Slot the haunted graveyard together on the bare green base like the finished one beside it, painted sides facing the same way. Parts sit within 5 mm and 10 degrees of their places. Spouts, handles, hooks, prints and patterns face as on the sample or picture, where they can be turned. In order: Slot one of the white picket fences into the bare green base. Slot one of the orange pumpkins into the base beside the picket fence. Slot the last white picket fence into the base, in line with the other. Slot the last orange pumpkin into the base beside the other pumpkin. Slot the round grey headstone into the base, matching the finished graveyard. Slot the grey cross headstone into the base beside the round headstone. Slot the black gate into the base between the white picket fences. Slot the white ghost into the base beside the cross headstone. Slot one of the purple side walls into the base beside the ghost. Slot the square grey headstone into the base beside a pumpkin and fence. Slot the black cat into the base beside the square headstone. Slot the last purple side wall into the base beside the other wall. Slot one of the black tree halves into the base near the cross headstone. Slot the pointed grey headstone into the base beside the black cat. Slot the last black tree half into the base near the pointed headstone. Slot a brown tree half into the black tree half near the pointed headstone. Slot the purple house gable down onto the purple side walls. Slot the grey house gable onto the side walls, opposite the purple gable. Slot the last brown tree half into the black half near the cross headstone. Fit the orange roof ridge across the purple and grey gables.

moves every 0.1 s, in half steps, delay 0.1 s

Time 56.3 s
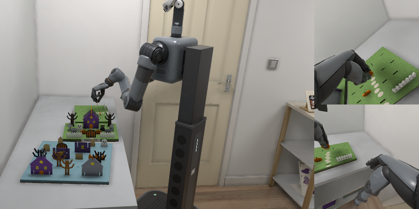C518 R470671789482585451414510549096t517487622i529606623m506607625r482607621e571590835 L422667748493600498598507518000t517461623i524448625m506448624r486458557e484638670

L511548523501498499500
L504532507
L500516500
hold
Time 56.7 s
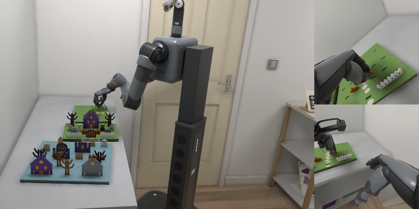C518 R470671789482585451413510549096t517487622i529606623m506607625r482607621e571590835 L423676752494600498598507520000t517461623i524448625m506448624r486458557e482637674

hold
hold
hold
L500502497503498497500e494498494
L499506496504496496500e492498492
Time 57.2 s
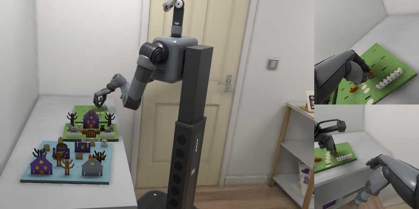C518 R470671789482585451413510549096t517487622i529606623m506607625r482607621e571590835 L423676752494600498598506520000t517461623i524448625m506448624r486458557e482637673

L497506497504496496500e494498494
L499508499
L500508500500500500500
L501510501
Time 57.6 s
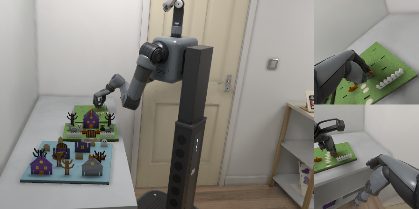C518 R470671789482585451413510549096t517487622i529606623m506607625r482607621e571590835 L423678752496600501597503523000t517461623i524448625m506448624r486458557e481637672

L501510501
L500512500
L500514500
L500514500
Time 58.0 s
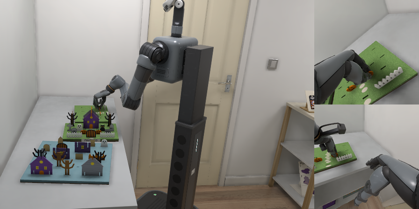C518 R470671789482585451413510549096t517487622i529606623m506607625r482607621e571590835 L423680752496600501597504522000t517461623i524448625m506448624r486458557e481637673

hold
hold
Lt503479491i499514494m500509495
L500508500t501493498i500505499m500503499
Lt500501500i500499500m500499500
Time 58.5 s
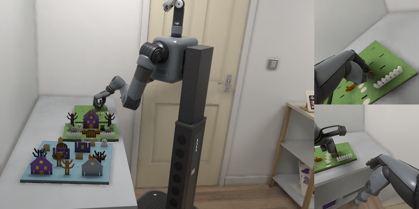C518 R470671789482585451413510549096t517487622i529606623m506607625r482607621e571590835 L423681752496600501597504522000t517461623i524448625m506448624r486458557e481637673

L501506499t500501500i500499500
L501504499t500502500i500495501m500498500
L500498500t500501500i500499499m500498500
L501486499t500505499i501492499m500494500r500501501
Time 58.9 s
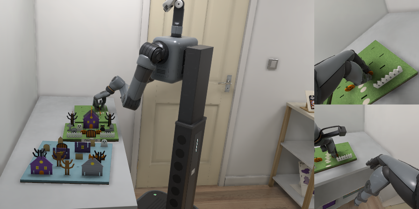C518 R470671789482585451413510549096t517487622i529606623m506607625r482607621e571590835 L423681752496600501597504522001t517464624i524447626m506447624r486458557e481637673

L500472497t500510499i502484498m500489500r500501505
L494454489t500509500r500502506
L484442473t500504500i501492499r500502506
L470442448500498500500i500500501r500501505
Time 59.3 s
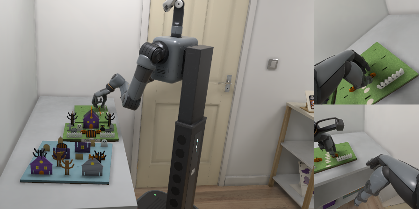C518 R470671789482585451413510549096t517487622i529606623m506607625r482607621e571590835 L423675751496600501597504522020t517472623i525435624m506437624r487459561e481637672

L457450427500494500500t500499500e486494452
L450458414500492500500
L449466410500492500500r500500501
L449472410500490500500
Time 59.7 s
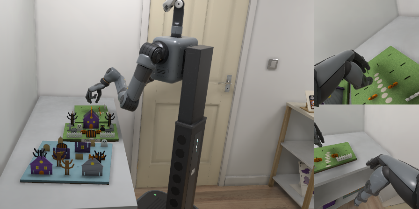C518 R470671789482585451413510549096t517487622i529606623m506607625r482607621e571590835 L415664737496600501597503526022t517473623i525434625m506435624r487460566e479636663

L449474410499486501500
L449476410499484501500e491488460
L449476410499484499500e490486462
L450478408499482499500e494488466
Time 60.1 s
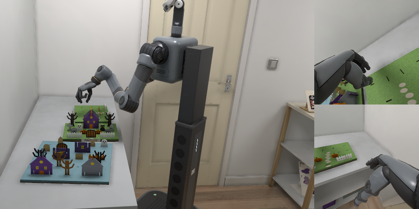C518 R470671789482585451413510549096t517487622i529606623m506607625r482607621e571590835 L403658717496600501594504535021t517473623i525434625m506435624r487460566e479634653

L453480405499480501500e499488470
L459482402499478501500e501490470
L463486401500476500500e503490472
L467490400500474500500e503490475
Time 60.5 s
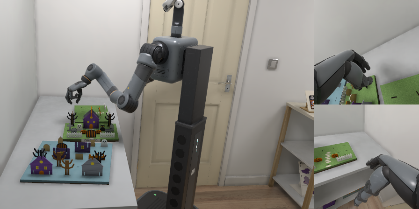C518 R470671789482585451413510549096t517487622i529606623m506607625r482607621e571590835 L393654696496600500588503548021t517473623i525434625m506435624r487460566e478631646

L470492397499472499500
L474496395497472500500
L480498395499470501500
L487502394500468500500
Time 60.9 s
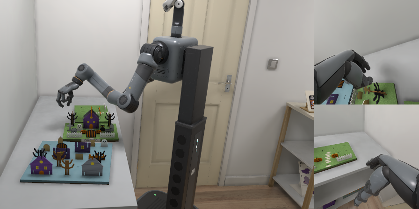C518 R470671789482585451413510549096t517487622i529606623m506607625r482607621e571590835 L387652673497600499576503565021t517473623i525434625m506435624r487460566e479629641

L490504394500466500500e506492480
L496508394499464499500e504492482
L498510397499462499500e504494487
L503512401500462500500e503496492
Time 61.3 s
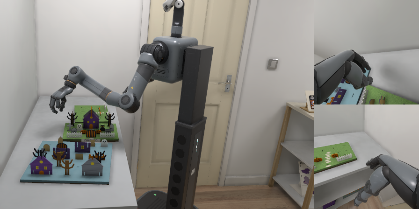C518 R470671789482585451413510549096t517487622i529606623m506607625r482607621e571590835 L385653650498600498557502582021t517473623i525434625m506435624r487460566e481628637

L503512404499464501500e500496492
L504514408497464500500e496496493
L506514409499462499500e490494496
L504516414500462500500e486492497
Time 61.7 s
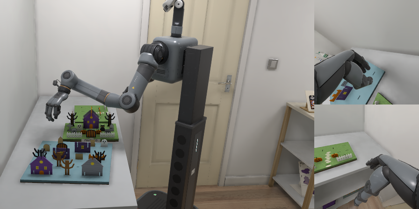C518 R470671789482585451413510549096t517487622i529606623m506607625r482607621e571590835 L386656629499600498532503595021t517473623i525434625m506435624r487460566e481627635

L503520415500464500500
L503528415499464499500
L504536419499466499500
L503546432500478500500
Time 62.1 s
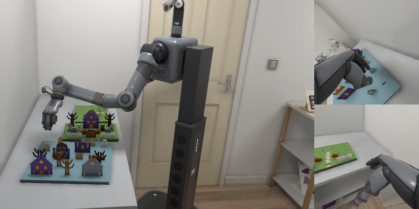C518 R470671789482585451413510549096t517487622i529606623m506607625r482607621e571590835 L387661610500600498504502600021t517473623i525434625m506435624r487460566e478625635

L501552448500488500500
L503546472
L500530492
L500516500
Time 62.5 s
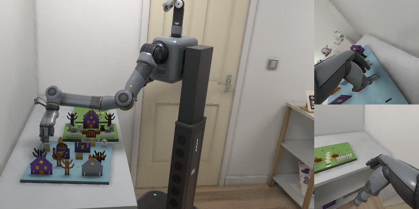C518 R470671788482585451413510549096t517487622i529606623m506607625r482607621e571590835 L387671598501600498492502600021t517472623i525434625m506435624r487460566e475624635

hold
hold
hold
L500510500t500496500i499506499m500504500
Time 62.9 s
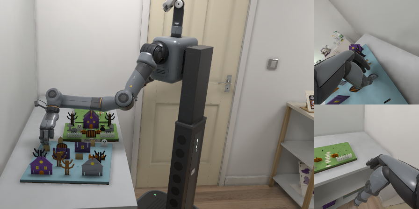C518 R470671789482585451413510549096t517487622i529606623m506607625r482607621e571590835 L387673598501600498493502600021t517472623i525434625m506435624r487460566e475625636

L500518503499500501500
L500524503i499505500m500505500
L500522503t500497500i500504500m500505500
L500518500t500497500i500504500m500505500
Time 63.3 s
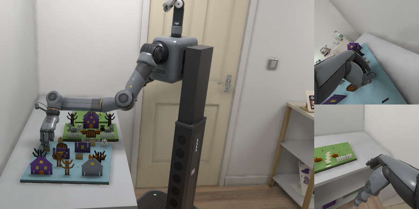C518 R470671789482585451413510549096t517487622i529606623m506607625r482607621e571590835 L388677598501600497493503600012t517469623i525440625m506439624r487460566e475625636

L500512500t500497500i500505500m500505500
Lt500497500i500504500m500505500
Lt500497500i500505500m500505500
Lt500496500m500504500
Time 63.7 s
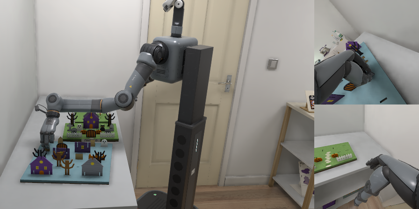C518 R470671789482585451413510549096t517487622i529606623m506607625r482607621e571590835 L387679598501600497493503600003t517465623i524445625m506446625r487460566e475626637

Lt500496500i500501500m500501500
Lt500497499i500503499m500503499
Lt502486495i499509497m500508496r500499498
Lt503476490i499514494m500513493r500500497
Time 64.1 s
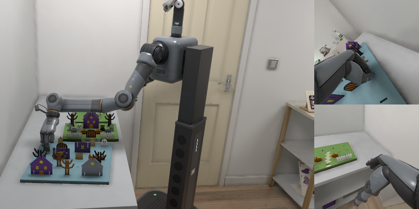C518 R470671789482585451413510549096t517487622i529606623m506607625r482607621e571590835 L387679598500600497493503600000t517463623i524447625m506447625r487460566e475626637

Lt503473488i499515493m500514492
L500498500t504473488i499516493m500515492r500500497
L500488500m500514492r500500497
L500472503r500500497
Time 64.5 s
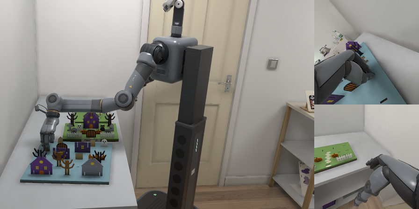C518 R470671788482585451413510549096t517487622i529606623m506607625r482607621e571590835 L387679598501600497493503600000t517462623i524448625m506449625r487460563e475626637

L497452517500502500500t504473487r500500497
L492440534500506500500e501496493
L485444555500518500500r500499497
L480454571500530500500
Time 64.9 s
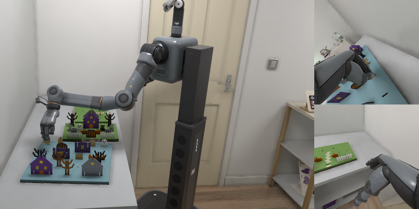C518 R470671789482585451413510549096t517487622i529606623m506607625r482607621e571590835 L386669603500600497497503600000t517461623i524448625m506449625r487460559e475625636

L479466578500536500500
L479474578500536500500t504474488r500499499
L477480579500538500500
L476484581500538500500
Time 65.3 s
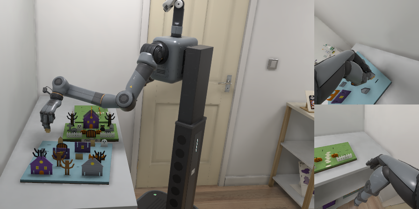C518 R470671789482585451413510549096t517487622i529606623m506607625r482607621e571590835 L381662620499600497523504597000t517461623i524448625m506449625r487458557e477626636

L476486583500538500500e494498503
L476486586500538500500e492498503
L475484591500538500500e486498509
L476484595500538500500e482498513
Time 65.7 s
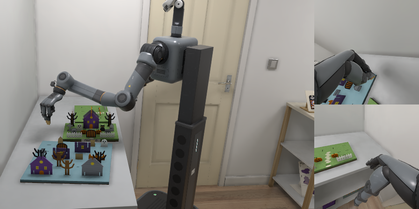C518 R470671789482585451413510549096t517487622i529606623m506607625r482607621e571590835 L376659639498600496550504586000t517461623i524448625m506449625r487458557e476626637

L479484600501536501500e483500514
L487486603501536501500
L502490606500536500500
L516494606500534500500
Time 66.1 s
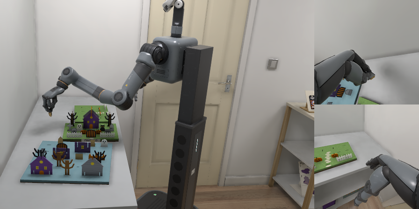C518 R470671789482585451413511549096t517487622i529606623m506607625r482607621e571590835 L372655661497600497572504569000t517461623i524448625m506449625r487458557e472626641

L534498602501532501500
L550500598501530501500e520510506
L564506586500528500500e527510499
L574510576500526500500e534514494
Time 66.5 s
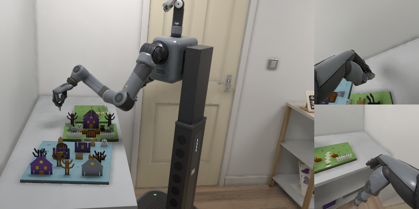C518 R470671789482585451413510549096t517487622i529606623m506607625r482607621e571590835 L380655683496600497586505550000t517461623i524448625m506449625r487458557e473628644

L582512568500524500500e541516493
L588514562500522500500e544512493
L591516559500518500500e544510493
L591516559501516499500e541510496
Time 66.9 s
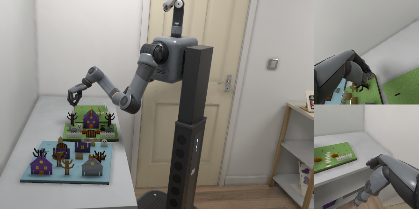C518 R470671789482585451413510549096t517487622i529606623m506607625r482607621e571590835 L398658698495600498594506534000t517461623i524448625m506449625r487458557e482631642

L591516559501516499500e537510500
L591518559500514500500e534510503
L589526558500510500500e533510507
L585534554501508499500e531510511
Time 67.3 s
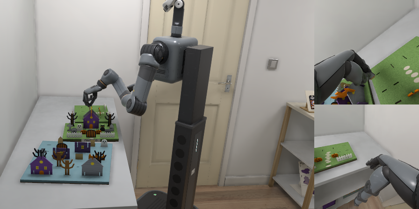C518 R470671789483585451413511549096t517487622i529606623m506607625r482607621e571590835 L418661711494600499597506524000t517461623i524448625m506449625r487458557e490633642

L571542545501506499500
L551550534
L527544518
L510532507
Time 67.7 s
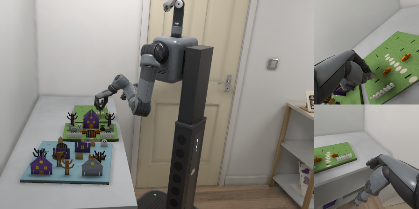C518 R470671789482585451413510549096t517487622i529606623m506607625r482607621e571590835 L432671720494600499598506521000t517461623i524448625m506449625r487458557e496635645

L503518500
Li499517492r500499500
hold
hold
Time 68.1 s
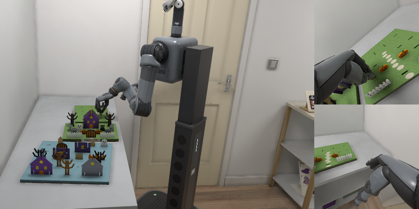C518 R470671789482585451413510549096t517487622i529606623m506607625r482607621e571590835 L432674721494600499598506521000t517461623i524448625m506449625r486457557e498635645

L499502499500502500500
L499506499501504504500
L497508497
L499506499500502503500
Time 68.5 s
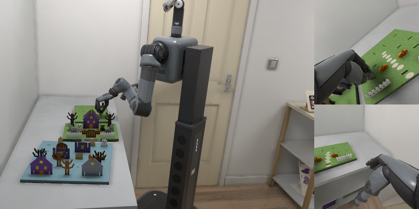C518 R470671789482585451413510549096t517487622i529606623m506607625r482607621e571590835 L432675720493600500598507519000t517462623i524448625m506449625r486457557e498635644

L500506500
L500510500
L500512500
L500512500
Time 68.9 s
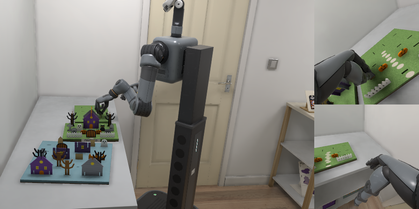C518 R470671789482585451413510549096t517487622i529606623m506607625r482607621e571590835 L432676720492600500598508519000t517462623i524448625m506449624r486457557e498635643

L500512500
L500512500
L500512500
hold
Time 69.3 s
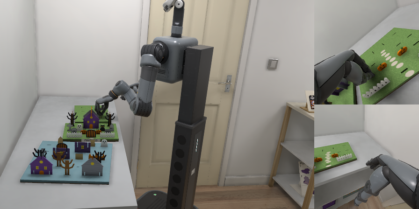C518 R470671789482585451413510549096t517487622i529606623m506607625r482607621e571590835 L432678720492600500598508519000t517461623i524448625m506449624r486457557e498635643

hold
L500504500t503480492i499513494m500510494
Lt501493498i500504498m500504498
L500502500t500501500i500499500m500499500
Lt500501500i500499500m500499500
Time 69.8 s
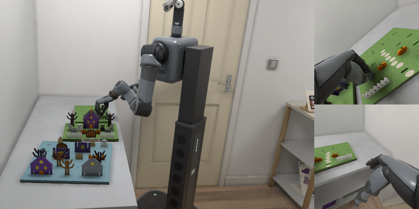C518 R470671789482585451413510549096t517487622i529606623m506607625r482607621e571590835 L432678720492600500598508519000t517462623i524447625m506448625r486457557e498635643

L500500500t500502500i500499500m500498500
L500496500t500502500i500498500m500498500
L500488500t500505500i501491501m500493500r500501501e494498497
L499476499t500510500i501488500m500488500r500501505e492498497
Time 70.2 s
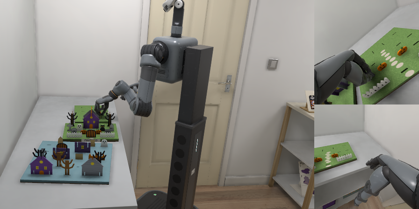C518 R470671789482585451413510549096t517487622i529606623m506607625r482607621e571590835 L432678720492600500598508519003t517465623i524445625m506446625r486457557e498635643

L497454494t500507500i501491499r500503507e494498497
L490436484500498500500t500503500m500494500r500502507e493498496
L473432465500492500500i500499500r500501505e490494493
L456438445500486500500e489494489
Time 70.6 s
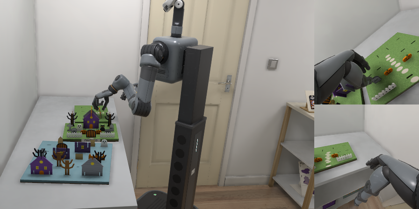C518 R470671789482585451413510549096t517487622i529606623m506607625r482607621e571590835 L430667718492600500598508520021t517472623i525434624m506435625r487460564e497634642

L445450431500478500500e490494490
L438462424499474499500r500500501e489496494
L435470421499472499500e486496497
L436478419500470500500e484496499
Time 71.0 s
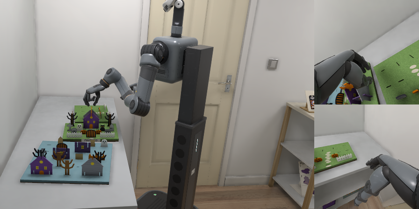C518 R470671789482585451413510549096t517487622i529606623m506607625r482607621e571590835 L419658705493600499594507534021t517472623i525434625m506434625r487460566e495633640

L436482419500468500500e482498501
L436484417499468499500e477496503
L438486415499470499500e476496501
L441488415500470500500e477494500
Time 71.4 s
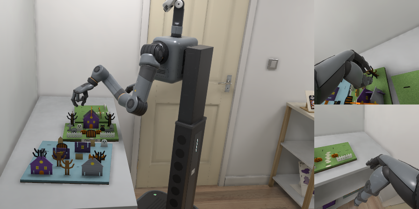C518 R470671789482585451413510549096t517487622i529606623m506607625r482607621e571590835 L404653684495600497582506557021t517472623i525434625m506434625r487460567e491632640

L446492412500470500500e477494497
L450492408499470501500e479492496
L457496404500468500500e482492493
L463498401500468500500
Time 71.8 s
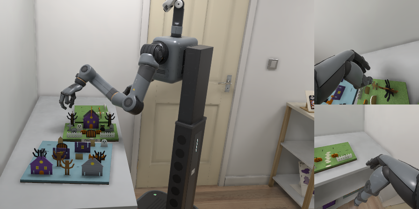C518 R470671789482585451413510549096t517487622i529606623m506607625r482607621e571590835 L392651664496600497567505574021t517472623i525434625m506434625r487460567e486631640

L472500398499470499500
L477502398499470499500
L484506397500470500500
L490508397500470500500e494488483
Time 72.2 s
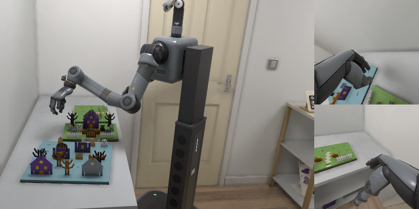C518 R470671789482585451413510549096t517487622i529606623m506607625r482607621e571590835 L387652642498600496548504588021t517472623i525434625m506434625r487460567e482629638

L497510395500470500500e496488482
L500510395500470500500e496490484
L504512397500470500500e494490486
L506512395499470501500e493488484
